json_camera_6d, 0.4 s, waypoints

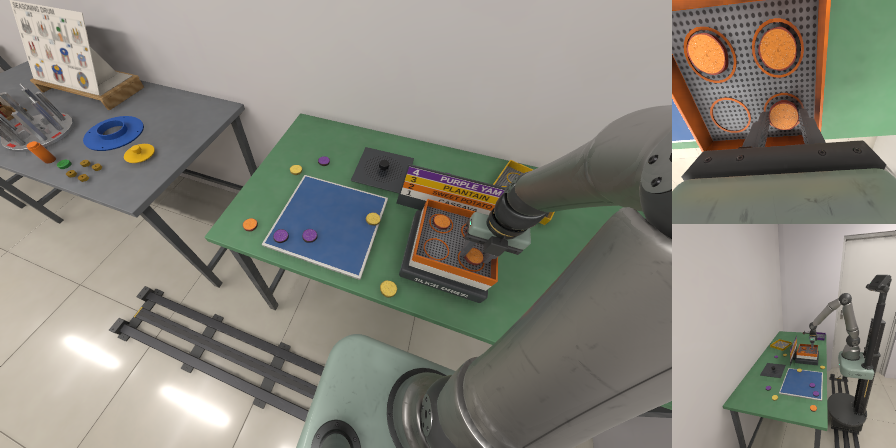R 340 74 634, -1 57 82, 94 29 -19, 43. Base. Camera 687, 0 -56 -83
{"arm": {"position": [0.340, 0.074, 0.634], "rotation": [0.352, -0.770, 0.533, 0.936, 0.294, -0.195], "gripper": 0.043}, "base": [0.000, 0.000, 0.000]}

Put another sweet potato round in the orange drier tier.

{"arm": {"position": [0.339, 0.079, 0.642], "rotation": [0.355, -0.771, 0.529, 0.935, 0.293, -0.200], "gripper": 0.041}, "base": [0.000, 0.000, 0.000]}
